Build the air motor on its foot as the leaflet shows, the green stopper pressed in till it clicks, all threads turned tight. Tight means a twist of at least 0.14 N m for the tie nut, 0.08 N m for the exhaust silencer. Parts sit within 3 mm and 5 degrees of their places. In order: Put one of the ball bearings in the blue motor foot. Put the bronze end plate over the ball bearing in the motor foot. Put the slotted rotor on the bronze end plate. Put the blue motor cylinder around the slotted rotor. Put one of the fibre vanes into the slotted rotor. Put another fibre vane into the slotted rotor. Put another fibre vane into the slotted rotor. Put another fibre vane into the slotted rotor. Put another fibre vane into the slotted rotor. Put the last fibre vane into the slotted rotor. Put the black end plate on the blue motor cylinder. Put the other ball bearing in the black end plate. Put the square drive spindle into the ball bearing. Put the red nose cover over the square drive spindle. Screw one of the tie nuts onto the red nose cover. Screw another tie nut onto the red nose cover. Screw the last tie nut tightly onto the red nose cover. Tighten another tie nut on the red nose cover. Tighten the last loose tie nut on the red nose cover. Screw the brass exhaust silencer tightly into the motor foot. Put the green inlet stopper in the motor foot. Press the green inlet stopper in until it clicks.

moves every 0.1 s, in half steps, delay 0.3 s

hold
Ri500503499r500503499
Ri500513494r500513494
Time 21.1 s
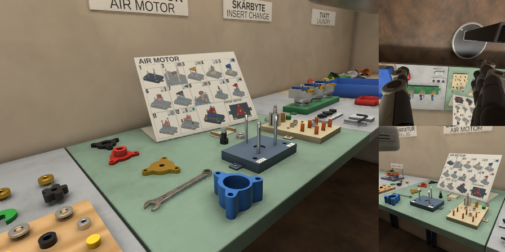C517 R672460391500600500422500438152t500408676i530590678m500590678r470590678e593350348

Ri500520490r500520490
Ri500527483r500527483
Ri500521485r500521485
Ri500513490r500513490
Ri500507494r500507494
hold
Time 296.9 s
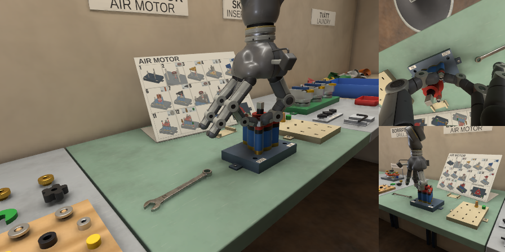C517 R536539374500600500402500480007t500483656i530617663m500513659r470618662e578381369

R500500500501562498500i500494503m500469477r500492505
R500500500501562498500i500493504r500492505e486496491
R500500500500564500500i500493504r500492504
R500500500500564500500i500494503r500493503
R500500500500562500500
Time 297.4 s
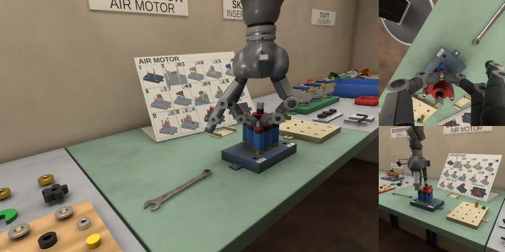C517 R536539374500600500406500533006t500484657i530605671m500513660r470606671e574379366

R500500500500558500500i500497501m500468475r500497502
R501502503500536500500i500497501r500498501
R503502503500514500500
hold
hold
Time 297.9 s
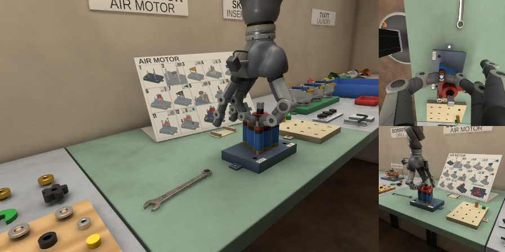C517 R536538374500600500439500579007t500483657i530597675m500514661r470596675e570377363

R500500500
hold
hold
hold
Rt500512494m500478486
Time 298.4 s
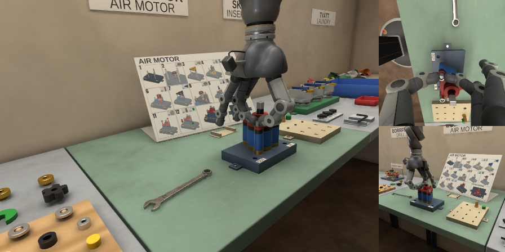C517 R535538374500600500444500583007t500483657i530595676m500514661r470595676e569377363

Rt500502499m500496498
Rt500499500m500501500
Rt500497500m500503500
Rt500496500m500504500
Rt500494500i500505497m500507499r500505497
Rt500494500i500516491m500505499r500516491
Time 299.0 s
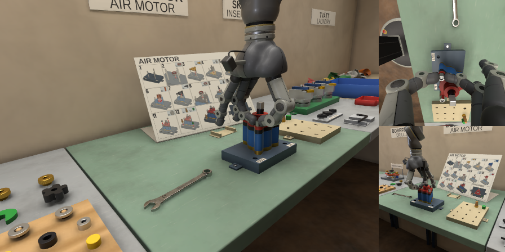C517 R535538374500600500444500583009t500482657i530595676m500515661r470595676e569377363

R500500500t500498500i500520488m500502499r500517491
Ri500519488r500520487
Rt500501501i500514490r500515489
R500492500i500509493r500511492
R502474501i500505496
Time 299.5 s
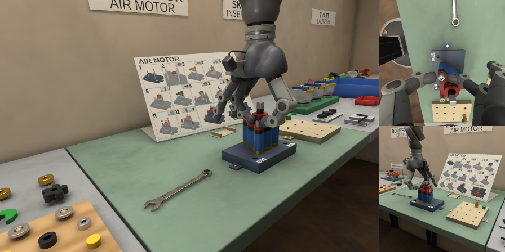C517 R536538374500600500444500583021t500476657i530612667m500521660r470611668e569377363

R509450505500498500500
R518428515500496500500i500502499r500501499
R535430527498494499500
R556468545498492499500
R561510551498492499500
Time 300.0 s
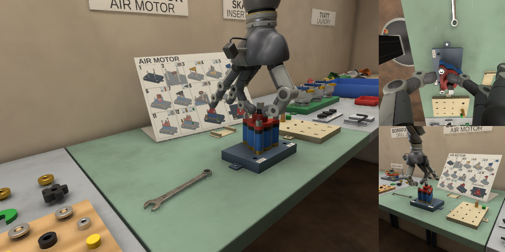C517 R537531375500600500443500582020t500477658i530624658m500521660r470624658e574373361

R544548537498494499500i500502498
R522560521500494500500i500502498
R506550506
R502534501
R500526500e481518512
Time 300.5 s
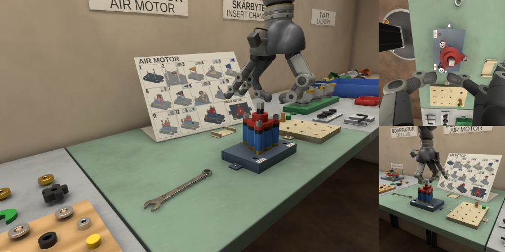C517 R549530385500600499438501579020t500477658i530623658m500521660r470625657e588371362

R500520500i500503497e486514510
Re492506504
R500502500
hold
hold
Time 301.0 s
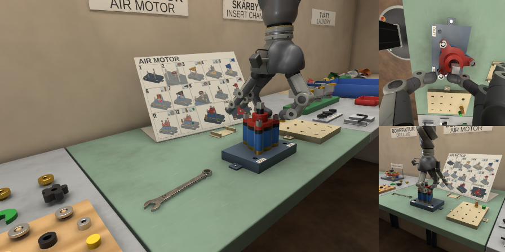C517 R550539386500600499437501578020t500477658i530623659m500521660r470625657e583378368

Rt500502500i500502498m500497500
Rt500505500m500495500
Rm500495500
Rt500504500m500495500
Rt500498500m500495500
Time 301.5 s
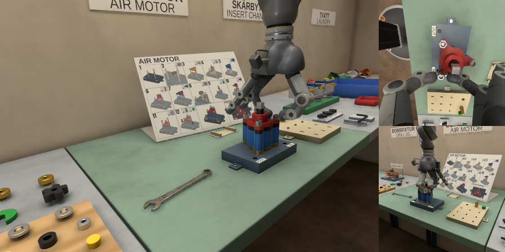C517 R550539386500600499437500578018t500478658i530622660m500519660r470625657e583378368

Rt500501499m500497499
Rt500509494i500501499m500485491r500495504
Rt500518489i500497502m500475482r500493506
R500500500500502500500i500493505r500492506
R500498500500522500500t500515492i500492506m500478486r500492506
R500498500500546500500i500496503r500492506
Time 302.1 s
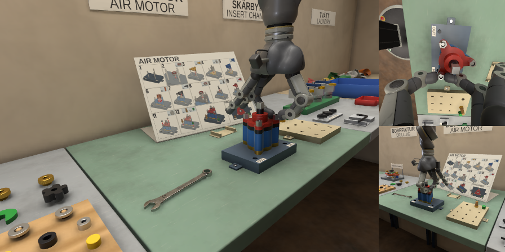C517 R550539386500600500437500578009t500481658i530621660m500513660r470623658e583378368

R500500500500560500500t500516491i500499501m500476484r500492505
R500500500500562500500t500518490m500473481r500492505
R500500500501562498500t500519488m500470478r500492505
R498500499501562498500i500499500m500469477r500492505e482496492
R498500499500562500500r500492505
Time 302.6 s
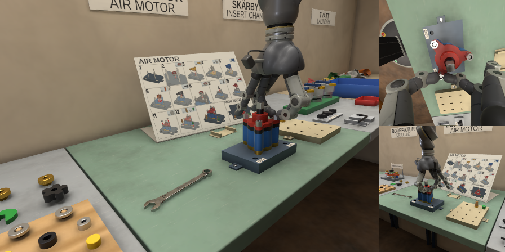C517 R550539386500600500463500593007t500483657i530608670m500513660r470611667e580377367

R497500501500562500500i500499500r500492504
R497500501500562500500i500495503r500495502
R497500501500562500500i500493504r500497501
R500500500500542500500
R502502501500516500500
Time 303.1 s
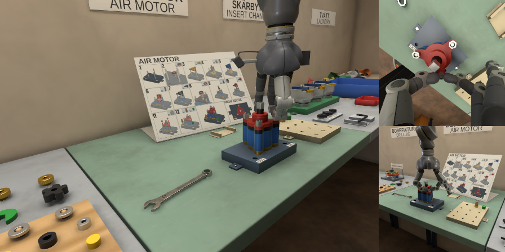C517 R550539386500600500521500598007t500483657i530607670m500514660r470599675e575376364

Ri500497501m500468476r500499500
hold
Rt500517490m500472480
Rt500507496i500501500m500487493
Rt500499500m500500501r500501500
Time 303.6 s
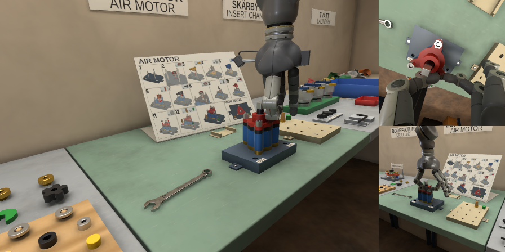C517 R549538386500600500550500587007t500483657i530598675m500514660r470595676e572376363

Rt500498500i500501500m500502500
R501502498500498500500t500497500m500503500
R503502499500464500500t500496500m500504499
R503502499501422498500t500495500i500510494m500505499r500512494
R502500501501400498500i500517489r500517491
R500500500500396500500t500499501i500518487m500502500r500519488
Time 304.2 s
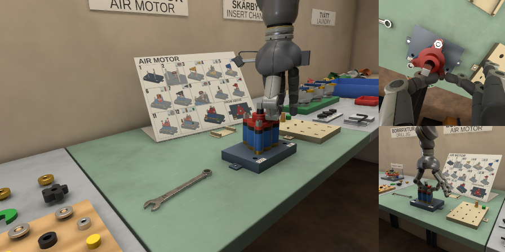C517 R549539386500600500547500588013t500480657i530600675m500517661r470596676e572376363

R500500500500396500500i500513491r500514490
R500500500500400500500i500509493r500512491e536508519
R500500500500432500500t500501500i500506495r500508493
R500500500500474500500
R500500500
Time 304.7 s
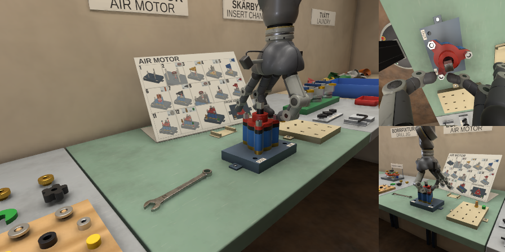C517 R550539386500600500455500589020t500477658i530620661m500521660r470618663e578377366

Ri500503497r500502499
hold
hold
R498500499498502499500t500502500i500503497m500497500
Rt500505500m500495500
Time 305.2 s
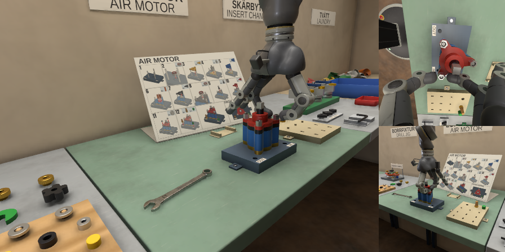C517 R550539386500600500437500578020t500477658i530621660m500521660r470625657e582378368

Rm500495500
Rt500499500m500495500
Rm500495500
Rt500505497i500503497m500491495r500498502
R500500500t500514492i500499500m500480487r500495504
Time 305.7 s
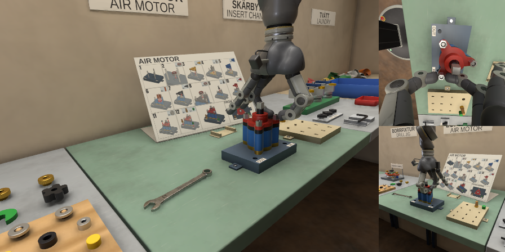C517 R550539386500600500438500578012t500480658i530621661m500516660r470625657e582378368

Rt500521487i500496503m500472478r500492506
R500498500500502500500i500494504m500472479r500492506
R500498500500520500500t500520488i500496503m500470478r500492506
R500498500500544500500i500498502r500492505
R500498500500558500500r500492505
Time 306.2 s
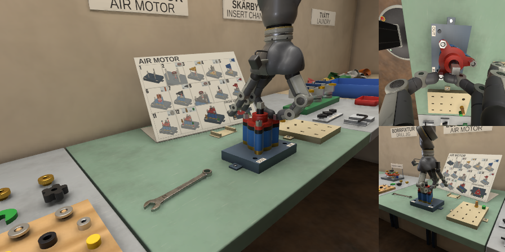C517 R550539386500600500438501578008t500482657i530614666m500513659r470618662e582378368

R500500500500560500500i500499500r500492505
R500500500500560500500r500492505
R500500500500560500500i500497502r500492505
R500500500500558500500i500494503r500491504
R500500500500558500500
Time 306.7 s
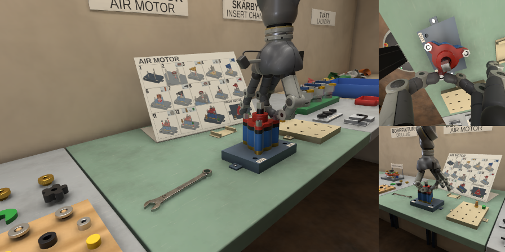C517 R550539386500600499479501598006t500483657i530608670m500513660r470606670e579377367

R500502500500560500500m500470477r500495502
R500502500500558500500i500495502e487500493
R503502499500540500500i500495502m500469476
Ri500495502
hold
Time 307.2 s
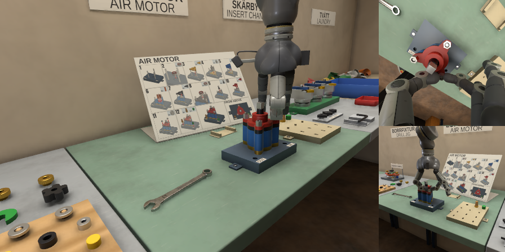C517 R549538386499600500534500594007t500483657i530601673m500514660r470595675e574376364

hold
R500500500500500500500
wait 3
Rt500513492m500476484
Rt500504498m500492496
Rt500499500m500501500
Rt500498500m500502500
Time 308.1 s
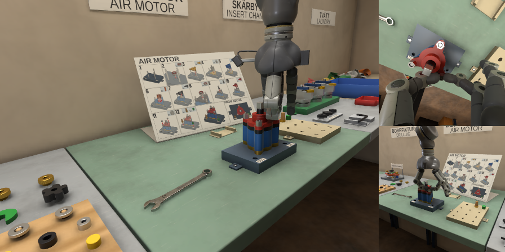C517 R549538386499600500545500589007t500483657i530596676m500514661r470595676e573376363

Rt500496500m500504500
Rt500495500i500502499m500505500r500502499
Rt500494500i500514492m500506499r500514493
Rt500497500i500517491m500504499r500517491
Rt500499501i500516490m500501500r500520488
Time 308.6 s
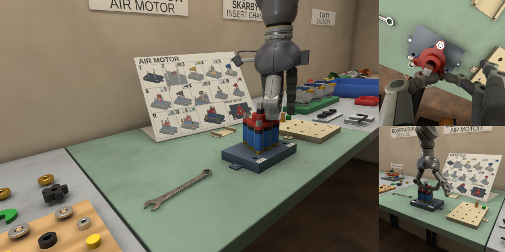C517 R549538386499600500545500589011t500481657i530596676m500516661r470595676e573376363

Ri500513491r500516488
R500494500i500512491r500512491
R503476499i500509493r500507494
R500454500
R485432505498496499500
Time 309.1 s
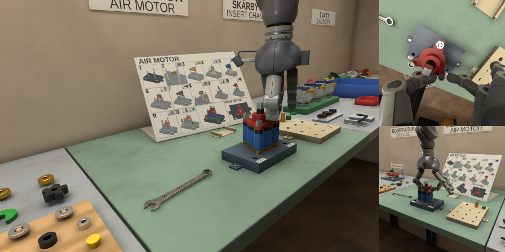C517 R549538386499600500546500589021t500477658i530615664m500521660r470617663e573376363

R468426512498490499500i500501499m500501500
R440458526500486500500r500503497
R425502533500486500500
R440544528499488497500r500503497
R466564513498492499500
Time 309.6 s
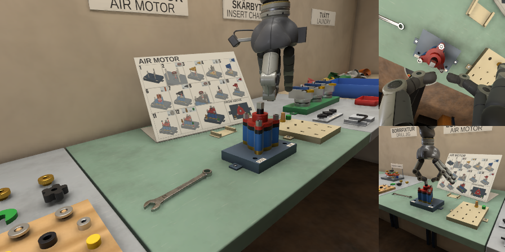C517 R546525387499600500542500591020t500477658i530624657m500520660r470620661e579368356

R488554504499496502500r500503497
R499536502502498501500r500506495
R500528500
R500524500r500505496
R500514500r500503497
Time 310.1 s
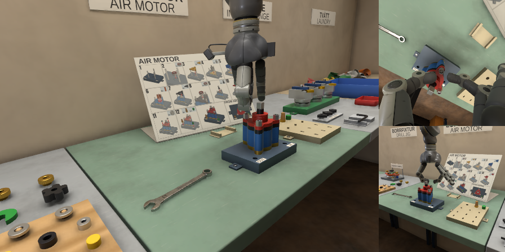C517 R533534393500600499534501594021t500477658i530625657m500521661r470618663e570378364

hold
hold
R501498498502498501500
Rt500504500m500495500
Rt500505500
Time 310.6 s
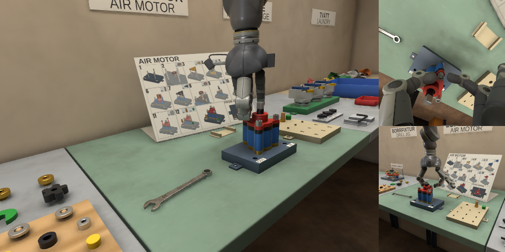C517 R533539393500600499534501594021t500477658i530625657m500521661r470624658e567381365

Rt500505500m500494500
R500500500t500504500m500494500
Rt500498500m500494500
Rt500502498i500499501m500494497r500499501
Rt500510493i500494505m500483488r500494505
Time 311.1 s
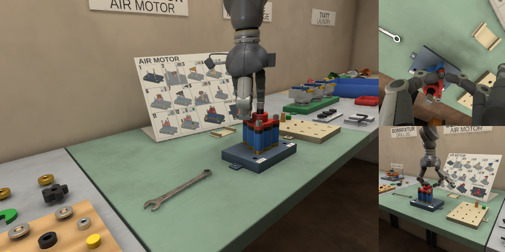C517 R533539393500600500533500595012t500480658i530625657m500516661r470625657e567380365

Rt500518489i500493506m500474480r500493506
R499500497500504500500t500514492i500492506m500479486r500492506
R500498500500526500500t500512494i500492506m500481489r500492506e501498498
R500498500500550500500t500514493i500492506m500477486r500492506
R500498500500560500500t500516491i500492505m500474483r500492505
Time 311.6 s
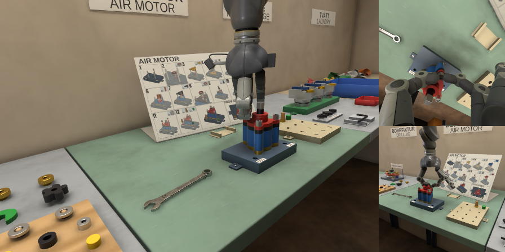C517 R533539393500600500533500594007t500482657i530620661m500513659r470620661e567381365

R498500499500562500500t500518489i500492505m500472480r500492505
R498500499500562500500t500519488i500492505m500469477r500492505
R500500500500562500500i500492505r500492505
R497500501500562500500i500492504r500492504
R497500501500562500500r500494503
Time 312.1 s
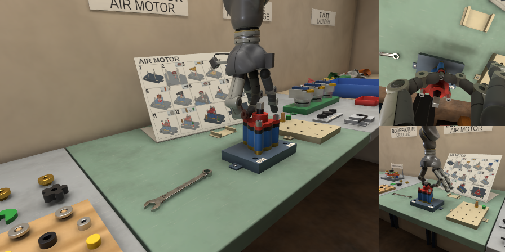C517 R534539392500600500570500572007t500483657i530608670m500513660r470608669e563380363

R500500500500564500500i500496502m500468476r500495502
R500502500500558500500i500496501m500468475r500496502
R501502498500536500500
R499502497
hold
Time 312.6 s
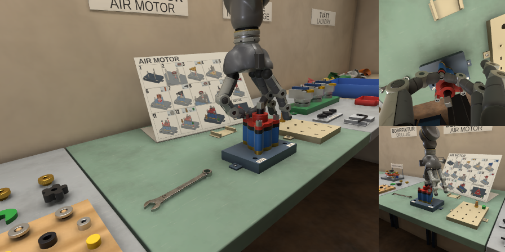C517 R533538393500600500598500520007t500483657i530597675m500514661r470597675e558379359

hold
R500500500500500500500
hold
hold
hold
R499502497t500512493m500478486
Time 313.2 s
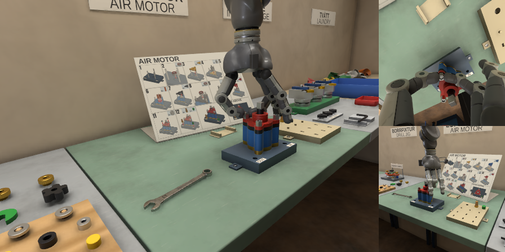C517 R534538393499600500600501503007t500483657i530594676m500514661r470595676e557379358

Rt500502499m500496498
Rt500499500m500501500
R499502496501492498500t500497500m500502500
R500502494501456498500t500496500m500503499
R501502496500416500500t500494500i500506498m500506499r500505497
R503500499500398500500i500518491r500517491
R502500501500396500500t500498500i500518490m500503499r500520489
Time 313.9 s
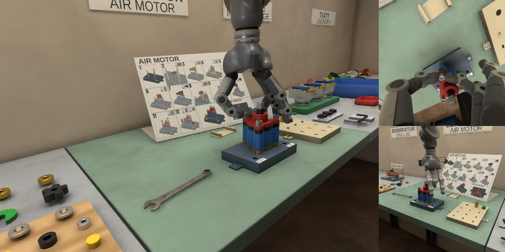C517 R533538393500600501599500511012t500481657i530594676m500516661r470595676e556379358

R500500500500396500500t500500501i500516490m500500499r500518488
R499500502500404500500i500514490m500499500r500511491e538506526
R499500502500442500500i500511492r500505496
R499500502500482500500r500506495
Ri500502498
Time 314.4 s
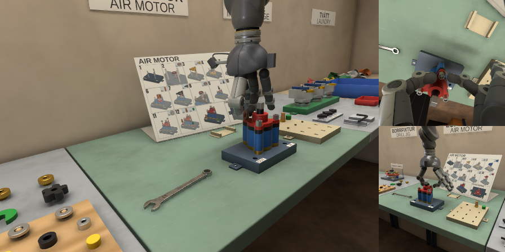C517 R534539392500600501548500588020t500477658i530615665m500521660r470616665e564380363

Ri500502498r500505496
Rt500504500m500496500r500506495
Rt500505500m500495500
Rt500505500m500495500
Rt500499500m500495500
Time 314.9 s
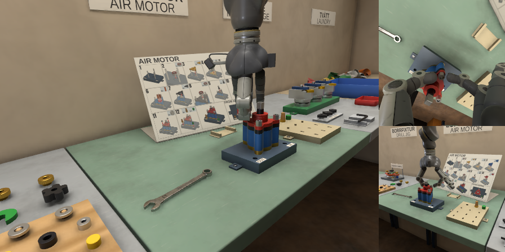C517 R533539392500600501532500595019t500477658i530622660m500520660r470621660e567380365

Rt500499499m500499499
Rt500507495i500501499m500487492r500499500
Rt500516490i500497502m500477484r500496503
Rt500520487i500494505m500470478r500493506
R501498498500504500500t500519489i500493506m500471480r500494505
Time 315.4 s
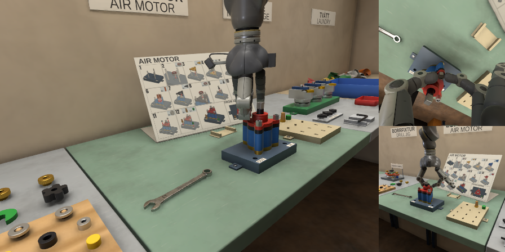C517 R533539393500600501533500595012t500480658i530622660m500515660r470623658e567380365

R501498498500524500500t500520488i500495504m500470479r500495504
R501500498500548500500i500495503r500495504
R500500500500558500500t500519488i500496503r500496503
R500500500500558500500r500497502
R500500500500558500500
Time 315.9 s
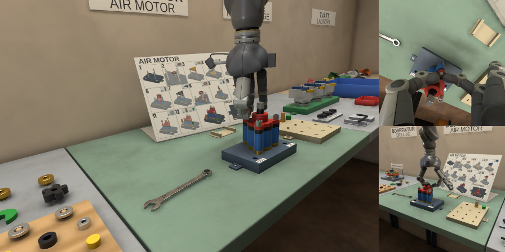C517 R533539392500600501545500590008t500483657i530612667m500514659r470612667e566380364

R500500500500558500500
R500502500500558500500
R500502500500558500500m500470478r500499501
R500502500500558500500
R500502500500554500500
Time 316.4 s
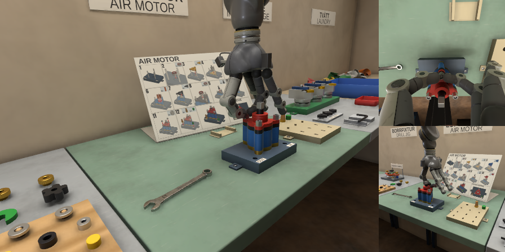C517 R533538392500600500586500552006t500484657i530608670m500513659r470608670e561379361

R500502500500534500500
hold
hold
R500500500
hold
